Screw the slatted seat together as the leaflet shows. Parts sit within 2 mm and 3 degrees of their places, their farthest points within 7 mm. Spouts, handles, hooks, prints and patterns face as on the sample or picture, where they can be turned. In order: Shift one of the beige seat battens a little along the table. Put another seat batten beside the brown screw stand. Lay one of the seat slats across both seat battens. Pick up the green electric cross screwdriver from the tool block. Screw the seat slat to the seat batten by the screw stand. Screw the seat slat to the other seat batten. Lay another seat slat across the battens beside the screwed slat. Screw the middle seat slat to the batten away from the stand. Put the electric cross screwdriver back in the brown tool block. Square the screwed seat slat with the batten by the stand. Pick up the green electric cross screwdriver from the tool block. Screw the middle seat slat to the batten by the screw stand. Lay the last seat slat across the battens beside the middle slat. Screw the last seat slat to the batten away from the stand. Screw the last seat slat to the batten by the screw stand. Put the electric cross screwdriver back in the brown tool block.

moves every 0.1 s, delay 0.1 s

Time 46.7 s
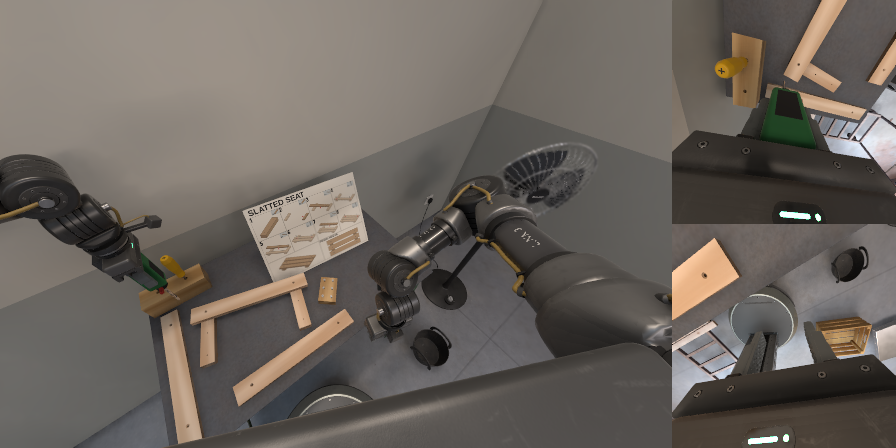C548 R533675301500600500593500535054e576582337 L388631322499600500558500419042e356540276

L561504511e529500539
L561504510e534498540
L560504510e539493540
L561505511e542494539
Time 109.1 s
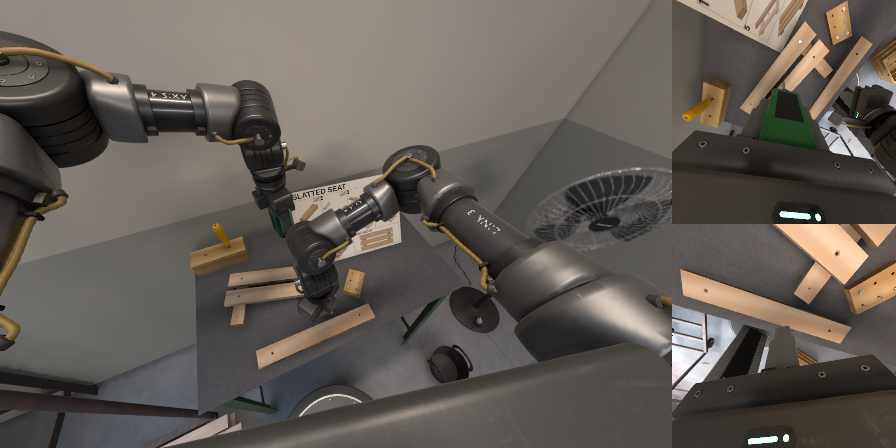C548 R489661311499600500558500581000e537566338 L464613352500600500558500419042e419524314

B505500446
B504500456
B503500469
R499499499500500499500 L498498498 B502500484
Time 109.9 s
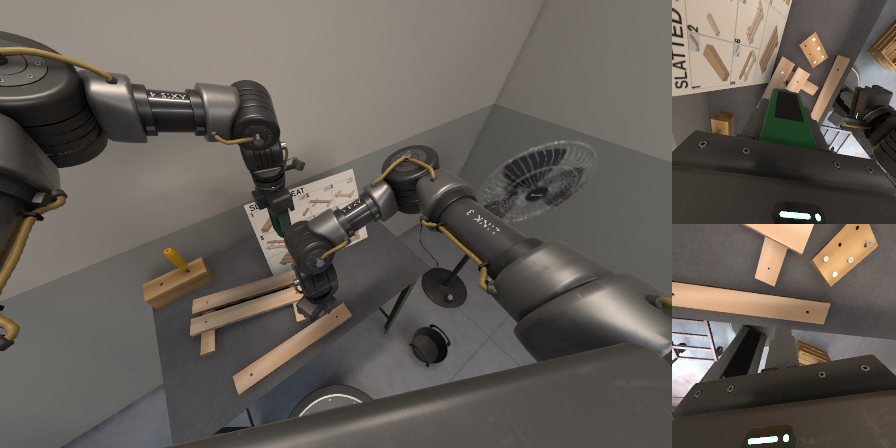C547 R489661311500600500558500582000e536566338 L463613352500600500558500419042e419524314

hold
R502500499500501500500 L502500499
R504500496500505500500 L505504497
R508500491500512500500 L510511494
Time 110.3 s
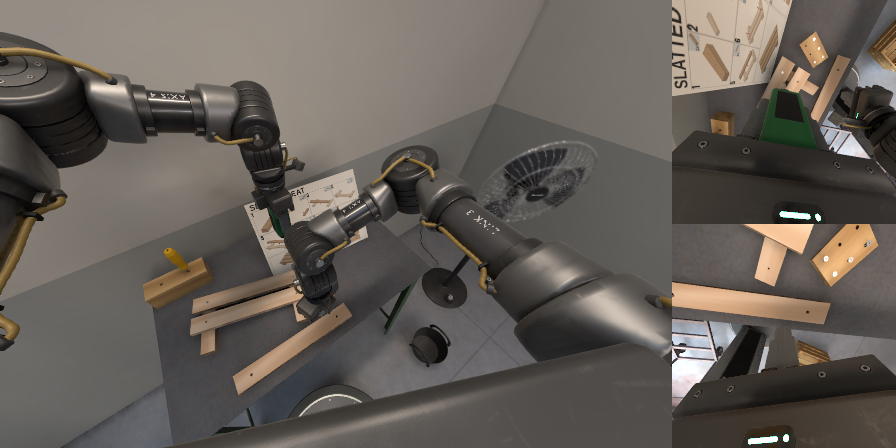C548 R489661310500600500560500580000e536566338 L464613351500600500558500419042e419524314

R515499485500522500500e504495502 L520521490
R522500480500531500500e504495502 L529530486
R526500479500536500500e509500503 L534535484
R529500480500538500500e512507502 L536537483
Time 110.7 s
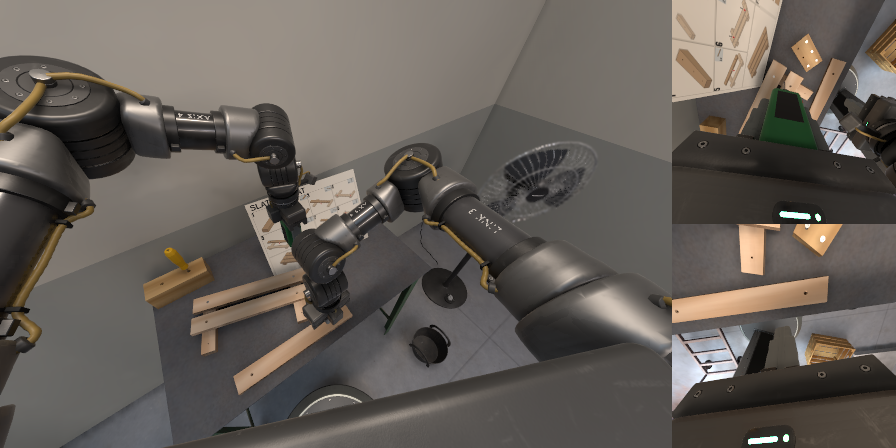C548 R497661304500600500585500552000e539566339 L474625347500600500558500419042e426532317

R529500484500538500500e515506503 L534536484
R529500486500539500500e510496503 L532534484
R530500489500540500500e512493504 L526530487
R531499492500539499500e517497505 L519525490
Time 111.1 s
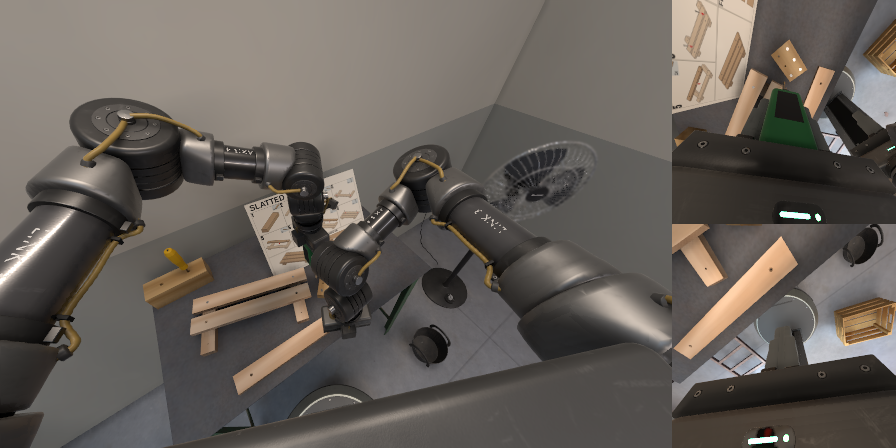C548 R508661298499600501600501502000e543565340 L486639341500600500558500419042e436542319

R532500495499539499500e523501504 L510519494
R532500498499539500500 L504514497
R533500502500539500500 L501507500
R533500505500538500500
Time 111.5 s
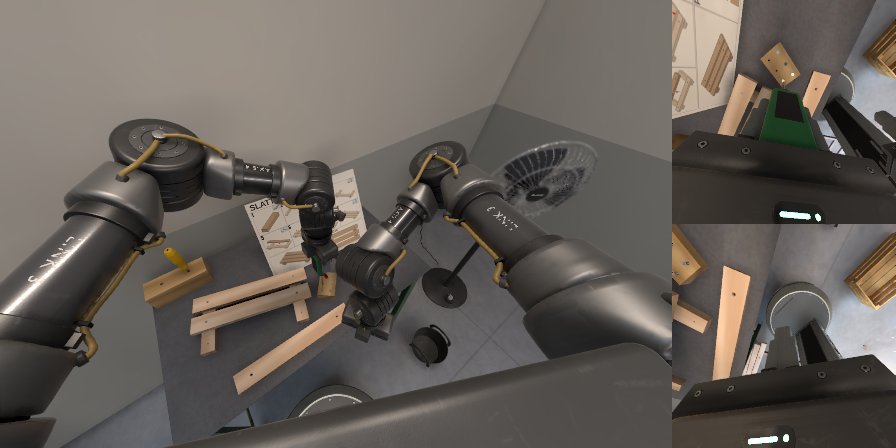C548 R521661297499600500587501451000e554566341 L489645340500600500558500419042e439547320

R530500507500534500500 L500499499
R526500507500529500500e538503500
R519500505500521500500
R512500504500514499500
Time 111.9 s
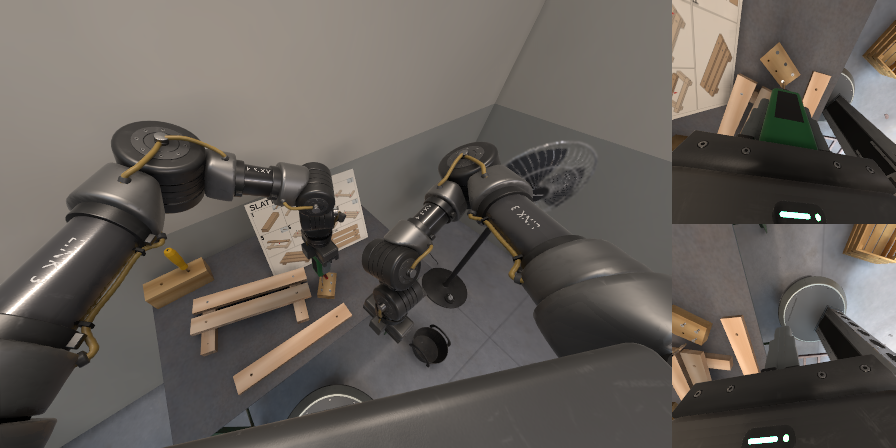C548 R532661300499600500561501421000e568567342 L489645339500600500558500419042e438547320

R506500502500507499500
L499499500
hold
hold
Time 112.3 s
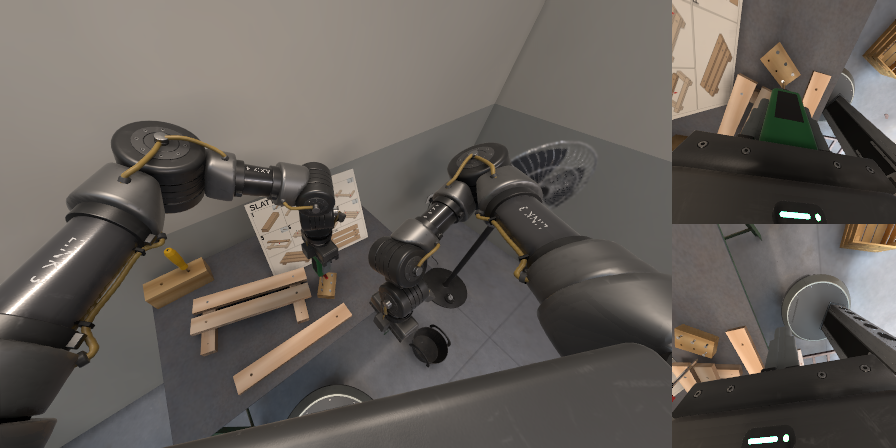C548 R533661301500600500556500417000e571566341 L489645340500600500558500419042e439547320

hold
L498504499
L495509499
L495512499
L497511499
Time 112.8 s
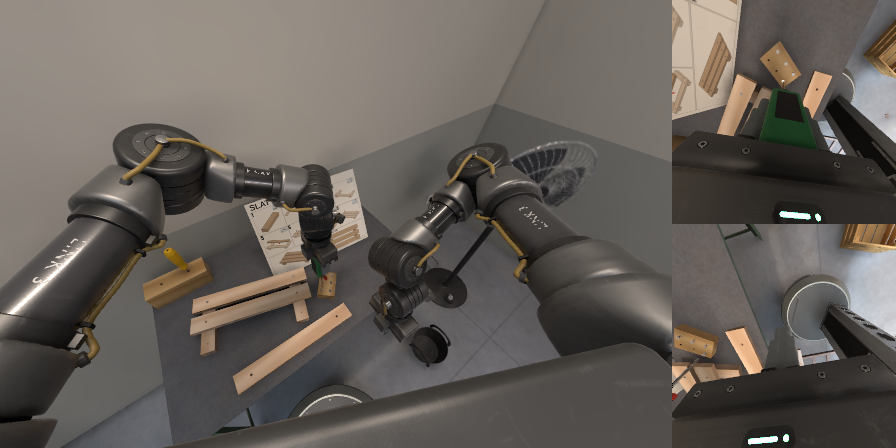C547 R533661301500600500556500417000e570566342 L488648339500600500558500419042e437550320

L499510499
L500508500
L500506500
hold
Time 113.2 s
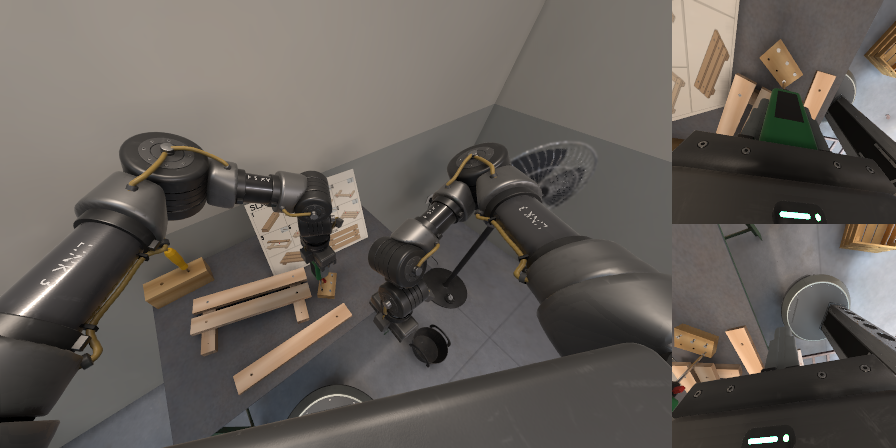C547 R533661301500600500556500417000e570567342 L487651340500600500558500419042e438552320

hold
hold
hold
L500495500
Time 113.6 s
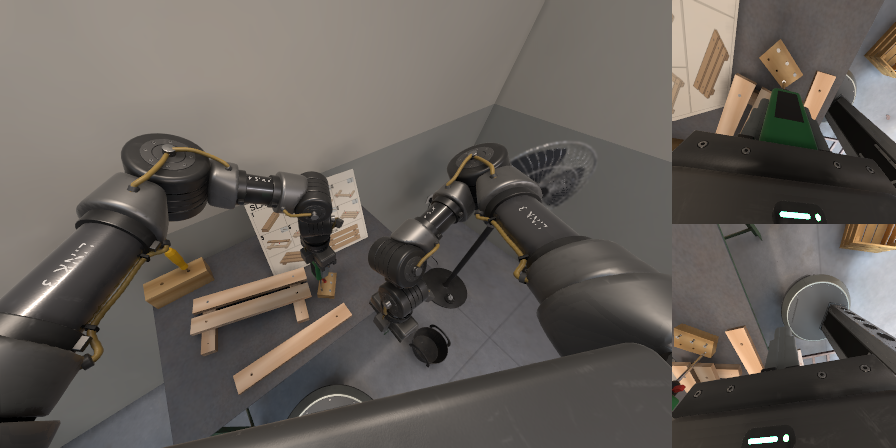C547 R533661301500600500556500417000e570567342 L488651340500600500559500419042e438552320

L499484499
L498467500
L494458498e490467498
L479463492e475470497
